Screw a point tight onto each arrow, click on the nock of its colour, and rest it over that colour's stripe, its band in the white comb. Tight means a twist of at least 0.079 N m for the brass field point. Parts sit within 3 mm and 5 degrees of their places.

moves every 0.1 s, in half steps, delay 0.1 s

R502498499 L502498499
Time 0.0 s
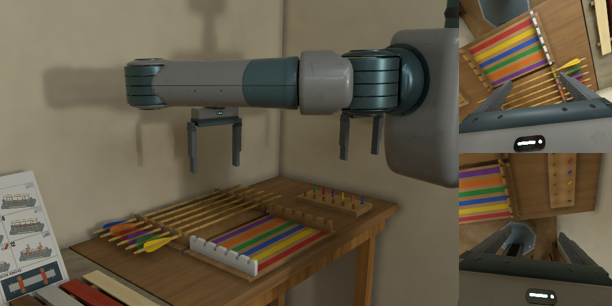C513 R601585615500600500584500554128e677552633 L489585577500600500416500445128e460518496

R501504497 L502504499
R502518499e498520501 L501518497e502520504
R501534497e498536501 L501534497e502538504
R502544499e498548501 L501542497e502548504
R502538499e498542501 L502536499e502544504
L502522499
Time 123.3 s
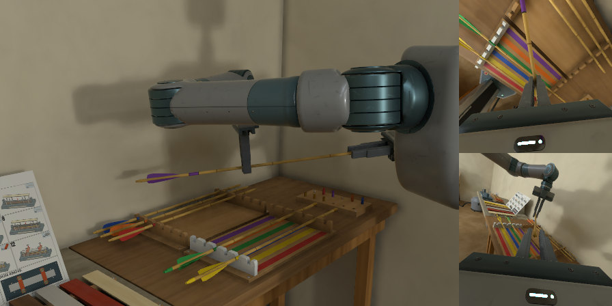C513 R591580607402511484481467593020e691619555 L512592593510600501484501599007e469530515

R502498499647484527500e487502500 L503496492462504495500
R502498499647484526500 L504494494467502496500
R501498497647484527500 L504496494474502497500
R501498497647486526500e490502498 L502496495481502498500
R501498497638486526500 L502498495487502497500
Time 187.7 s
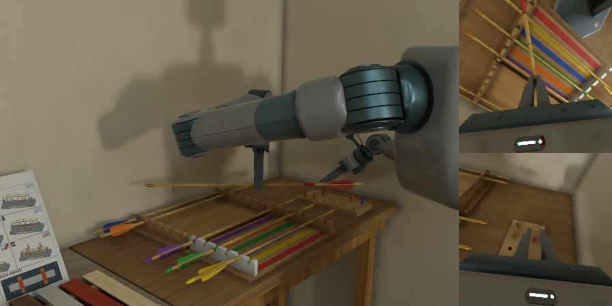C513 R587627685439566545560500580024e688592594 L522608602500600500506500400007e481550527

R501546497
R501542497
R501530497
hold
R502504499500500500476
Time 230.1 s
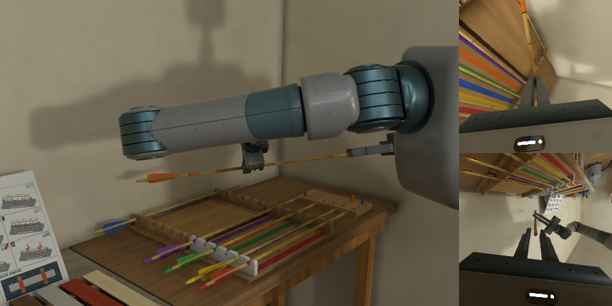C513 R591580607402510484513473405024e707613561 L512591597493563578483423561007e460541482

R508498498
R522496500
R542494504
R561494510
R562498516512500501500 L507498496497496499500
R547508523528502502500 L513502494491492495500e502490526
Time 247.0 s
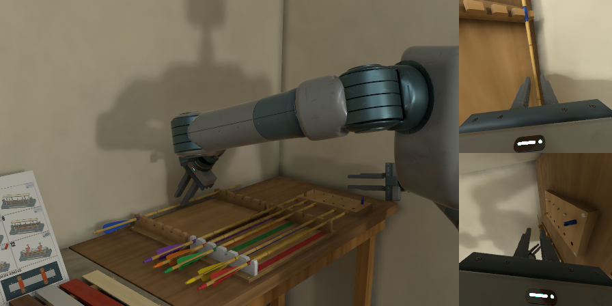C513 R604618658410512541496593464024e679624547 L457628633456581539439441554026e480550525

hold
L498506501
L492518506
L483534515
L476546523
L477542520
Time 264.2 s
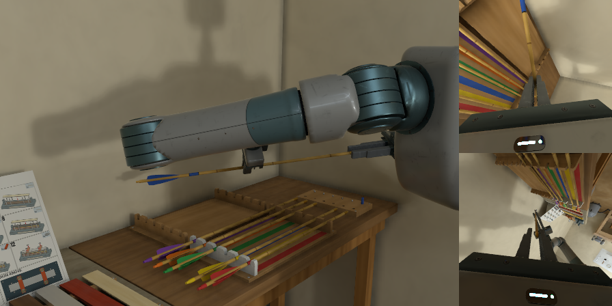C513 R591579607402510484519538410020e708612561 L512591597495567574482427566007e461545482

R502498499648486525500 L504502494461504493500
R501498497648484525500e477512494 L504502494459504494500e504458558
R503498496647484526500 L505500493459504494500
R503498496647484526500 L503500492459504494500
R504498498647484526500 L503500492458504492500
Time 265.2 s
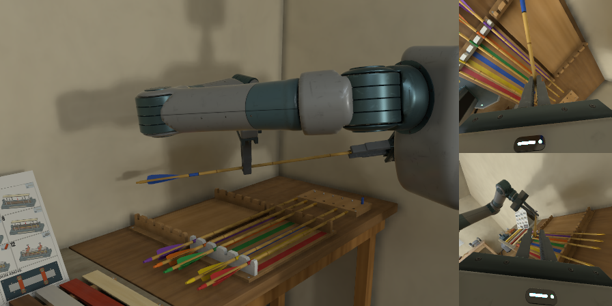C513 R591579607402510484494566575020e700616558 L512592595505595530482472594007e465533504

R501498497647484526500 L505498491459504494500
R501498497648484525500 L505498491461504493500
R502498499648484525500e481506498 L503496492461502493500
R502498499647484527500 L503496492462502495500
R501498497647484527500 L503496492462504496500
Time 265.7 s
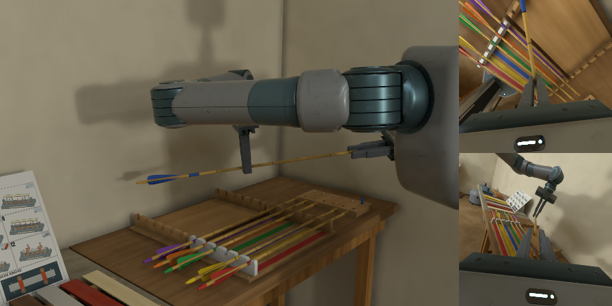C513 R591580607402511484481458589020e697617557 L513592594511599498484504599007e471530517

R501498497647484527500 L504496494467504496500
R501498497647486526500 L502496495473502495500
R504498498647486526500e485504496 L502496495480502496500
R501498497637486524500
R501498497597490516500
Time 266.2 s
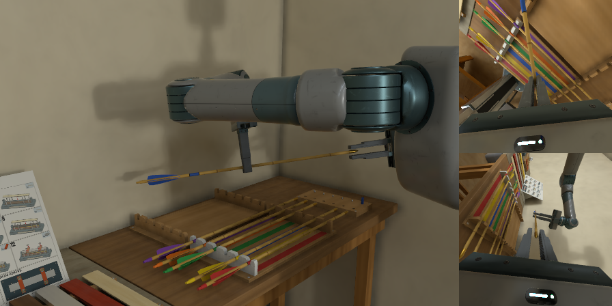C513 R591580607402510484489401505020e695618556 L513592593514596475487526596007e477530528

R501498497554494509480 L501498497498500501500
hold
hold
hold
R501498497488502499500
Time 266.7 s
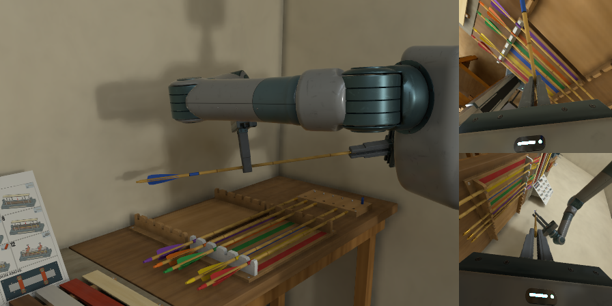C513 R592580607402511484496407463008e694619556 L513592593514595473487529595007e478530529

R501498497449506492500 L501498497503500501500
R501498497405510484500 L502498499505500502500
R501498497373512478500e504496507 L502498499513498503500
R501498497358514474500 L501500502520498504500
R501498497353516474500 L501500502527498505500
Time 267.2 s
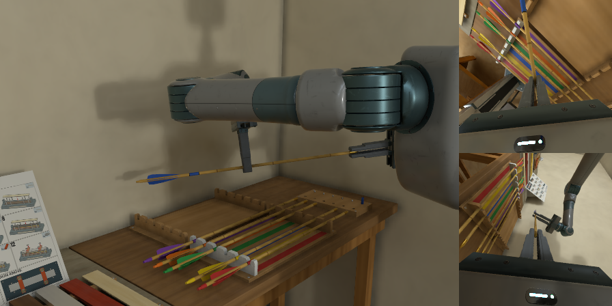C513 R592580607402510484491401494008e695618556 L513592593513596474487527595007e477530528

R499498498353516474500e505496506 L499500503533498504500
R501498497353516474500 L499498503537496506500
R501498497353516474500 L499498503538496505500e465500439
R501498497352516475500 L500498504541496506500
R501498497352516475500e508494507 L500498504541496506500
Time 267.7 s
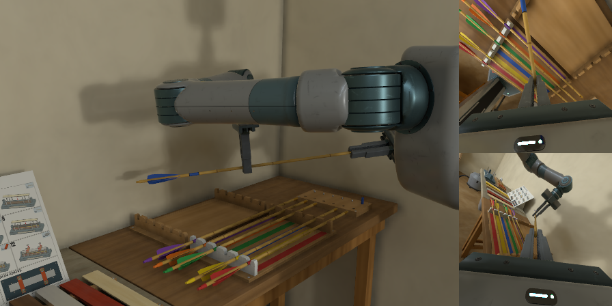C513 R591580607402510484481455587008e697618557 L513592594509600498484504599007e471530518

R502498499352516475500 L500496504541496506500
R502498499353514474500 L502496504541496506500
R502498499353514474500e511492508 L501496502541498506500
R502498499353516474500 L502496504541498506500
R501498497352516475500 L500494504541498506500
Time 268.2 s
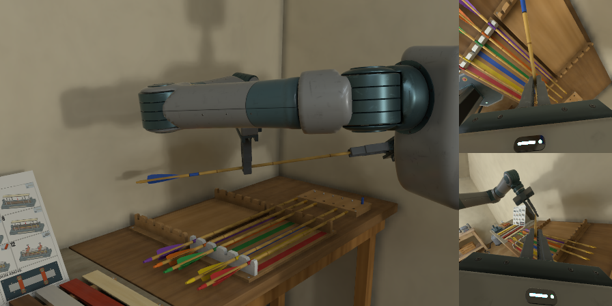C513 R591580607402510484492556583008e700616558 L513592595504596527482474595007e465532505

R501498497352516475500e512494507 L502496504541498506500
R502498499352516475500 L502494504541498506500
R502498499353516474500 L502496504541498506500
R502498499353516474500e513492509 L502494504541498506500
R501498497353516474500 L501494502541498506500
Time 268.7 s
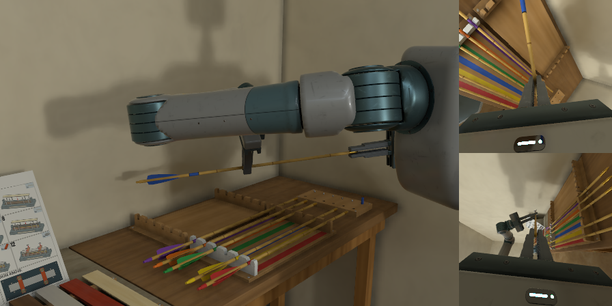C513 R591580607402510484510599503008e703615559 L512592596499586551481450585007e462537493

R502498499352516475500 L501492502540498505500
R502498499352516475500 L503492501536498505500
R502498499352516475500e516488510 L503494501529500505500
R502498499353516474500 L503494501522500505500
R502498499359514476500 L504496498514502502500
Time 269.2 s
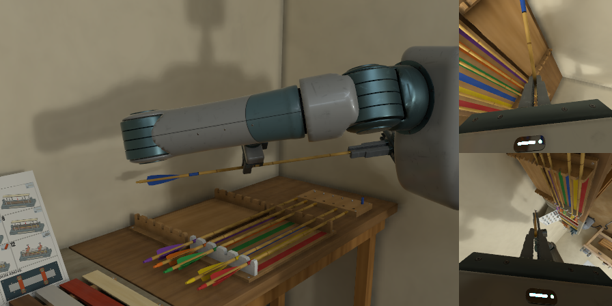C513 R591579607402510484519540410008e707613561 L512591597494568573481427566007e461544483

R502498499395510483500 L504498498
R502498499439506490500 L504498498504502500500
hold
hold
hold
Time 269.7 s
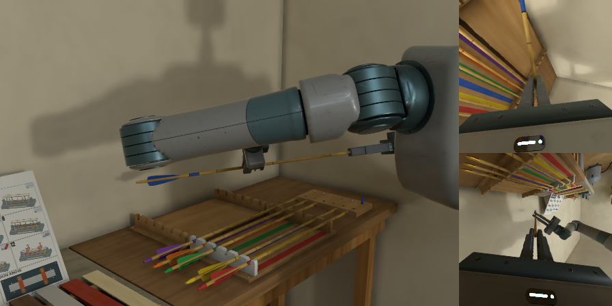C513 R591579607402511484513474404008e710610563 L512591597493563578482423561007e461546481

hold
R501498497500500500511
hold
hold
hold
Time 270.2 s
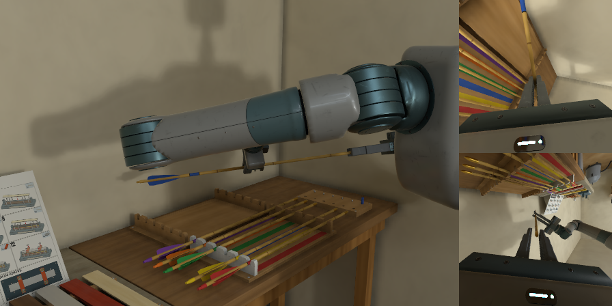C513 R591579607402511484513473405019e710610563 L512591597494562578482423561007e461546480

R504500498522498505500 L501498497498500501500
R504500498564494513500e483512493 L501498497496500500500
R502500499608490520500 L501498497493500499500
R501498497634486523500 L503498496486502498500
R501496497644484525500 L503500496480502496500
R501498497647484526500e474512493 L503500496471502495500
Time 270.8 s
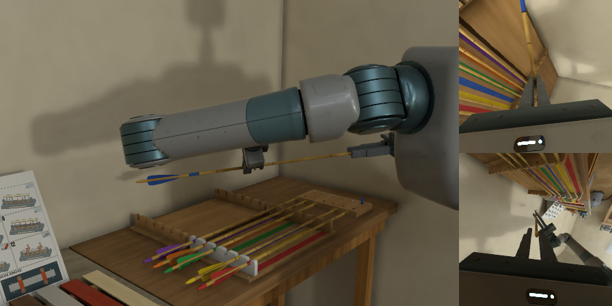C513 R591580607402510484518521404019e708612561 L512591597494565575482425564007e461545482

R502498499647484526500 L502502495466502495500
R502498499647484526500 L504502494461504493500
R502498499647484526500 L504502494459504494500
R502498499649484526500e477510494 L504500494459504494500
R502498499649484526500 L504498494459504494500
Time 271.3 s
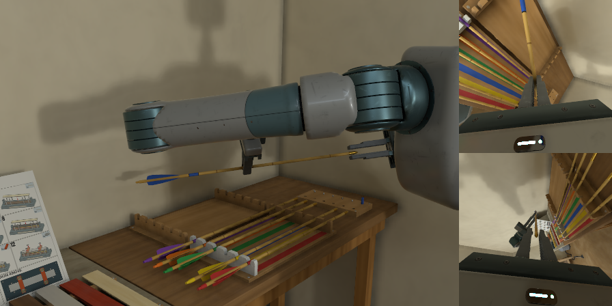C513 R591580607402510484515595472019e704614560 L512592596499581558481443580007e461538490

R503498496647484526500 L503498492459504494500
R503498496647486526500 L503500492459504494500
R503498496647486526500e479508495 L505500491459504494500
R502498499649486526500 L505500493459504494500
R502498499648484525500 L503498492459504494500
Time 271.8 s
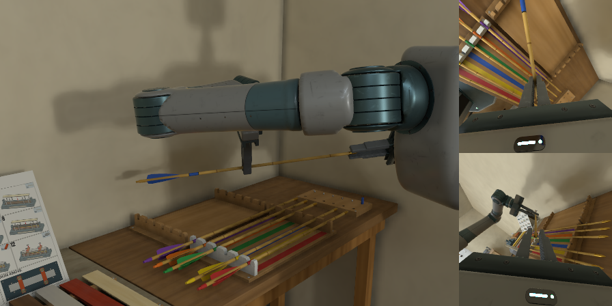C513 R591579607402510484496572569019e700616558 L512592595504595532482469593007e464533502

R501500497648484525500 L503498492458504492500e527478567
R501500497647484526500 L503498492461502493500
R501498497647484527500e479506495 L504496494461502493500
R502498499647484527500 L503496492461504493500
R502498499647486526500 L503496492462504495500
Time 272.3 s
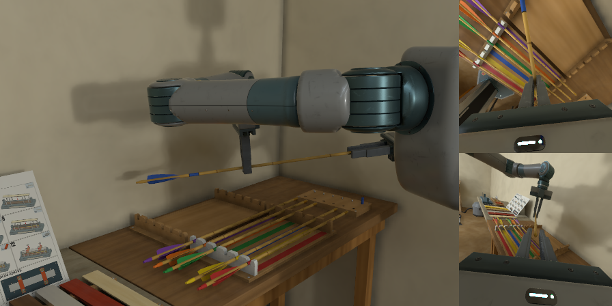C513 R591580607402510484481476595019e697618557 L513592594509599503484498599007e469529515

R502500499647486526500 L503498492462504495500
R501498497647486526500e486504498 L503498492467504496500
R501498497649484526500 L502496495473502495500
R501498497649484526500 L502496495483502497500
R501498497634486523500e486504498 L501496497488500499500
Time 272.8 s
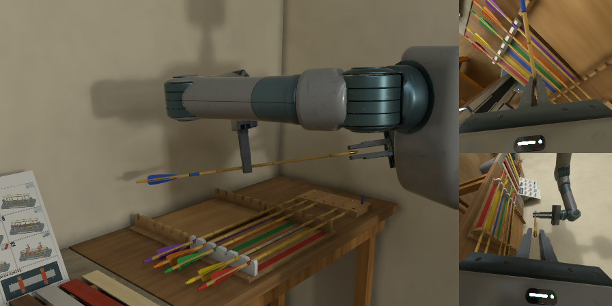C513 R591580607402510484485407534019e695618556 L513592593513597479487522597007e476528527

R501498497593490516500
R501498497548496507480 L501498497
R502498499517498503500
hold
hold
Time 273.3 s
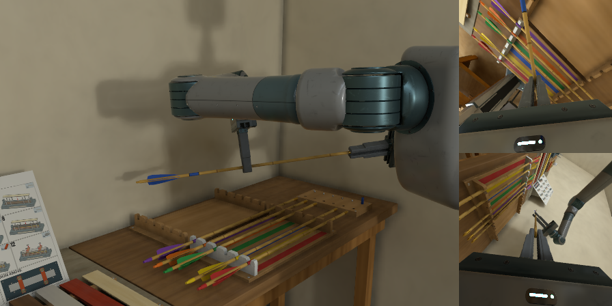C513 R591580607402511484496407463008e693619556 L513592593514595473487529595007e478528529

R501498497486502498500
R501498497445506492500 L501498497503500501500
R501498497400510483500 L502498499507500501500
R501498497369514478500e504496504 L502498499514500502500
R501496497358516474500 L501498502520500504500
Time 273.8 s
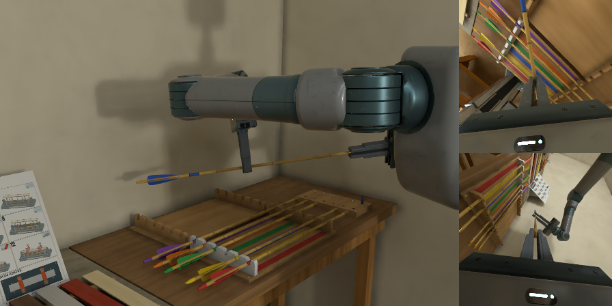C513 R591580607402510484492401486008e694619556 L513592593513596474487528595007e478528529

R501498497353516474500 L501498502529498504500
R501498497353516474500e505496506 L501498502533498504500
R501498497353516474500 L501498502538498504500
R501498497353516474500 L499498503540498505500
R501498497353516474500 L500498504540496505500
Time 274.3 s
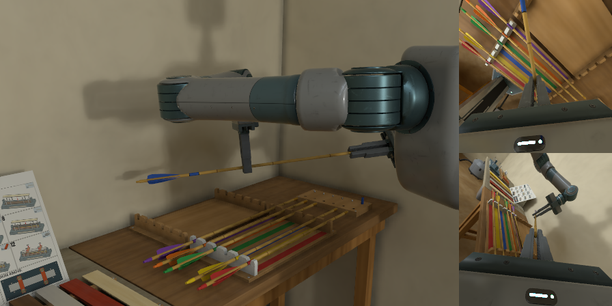C513 R591580607402510484481440577008e696618557 L513592593510599493485509598007e472528520

R502498499353516474500e508496507 L500498504540496505500
R502498499353516474500 L502496504541496506500
R502498499352516475500 L502496504541496506500
R502498499352516475500 L502496504543496506500
R501498497352516475500e510494506 L500496504541498506500
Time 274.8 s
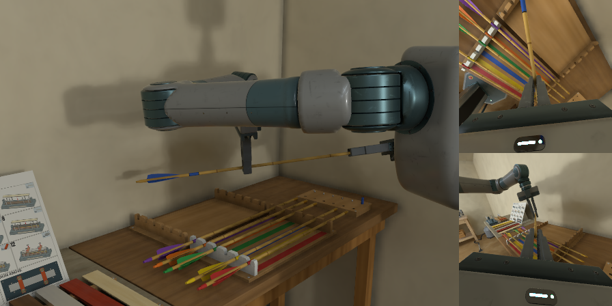C513 R591579607402510484489539591008e699617558 L513592595505597522482480596007e466531507

R501498497353516474500 L500494504541498506500
R501498497353514474500 L500494504541498506500
R502498499353514474500 L501494502541496506500
R502498499352514475500e512492507 L501496502541496506500e489524445
R504498498352516475500 L501496502541498506500
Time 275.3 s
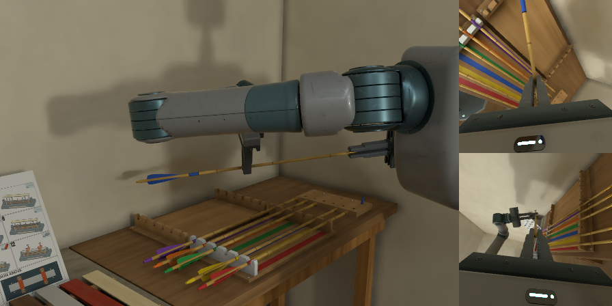C513 R591579607402510484509599512008e702615559 L512592596500587549481452586007e462535494

R504498498352516475500 L502494504541498506500
R504498498353516474500e513492509 L501494502538498505500
R502498499353516474500 L503494501534498505500
R502498499353514474500 L503494501529500504500
R502498499352516475500 L502494499521500503500
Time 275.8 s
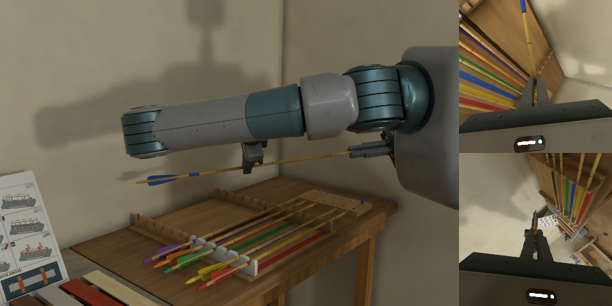C513 R591580607402511484519557420008e706613561 L512591597495571571481430569007e461541484

R502498499359516476500 L502496499515500504500
R502498499398512484500e510492506 L502496499
hold
R502498499479502497500
L502498499501502502500
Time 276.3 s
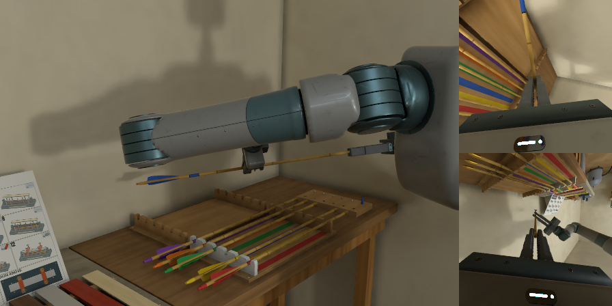C513 R591579607402510484513476404009e709611562 L512591597494563577482423561008e461545481

hold
hold
R503498496500500500515
hold
L502498499501502502500
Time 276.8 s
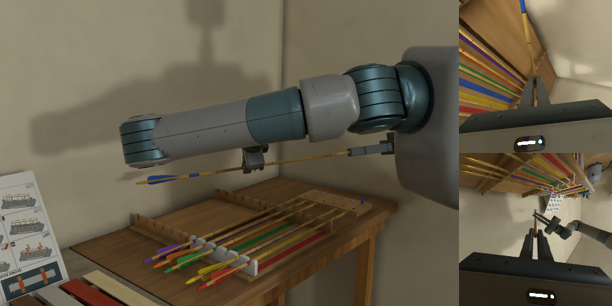C513 R591580607402510484513473404023e709611562 L512591597494563578482423561007e461545481

hold
R509498500
R521496503
R541494506
R560492508 L503496496
R563498514512500501500 L506498495497496499500
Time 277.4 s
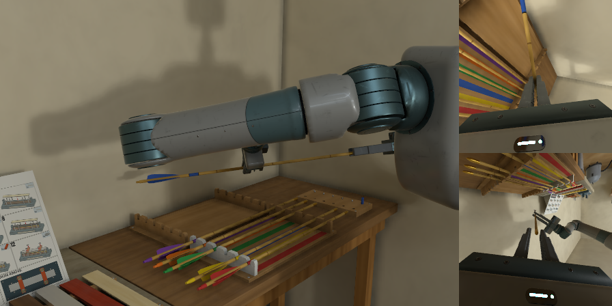C513 R594579607402510484513473404024e711611562 L512591597494563578483423561007e461545481

R550508520528502502500 L513502494491492495500
R534524532555504502500 L525510492479482490500
R521542547583504501500 L539518488464470482500
R519558560610500497500e487508495 L556528481450456476500
R519568569627494491500 L571532476436446469500
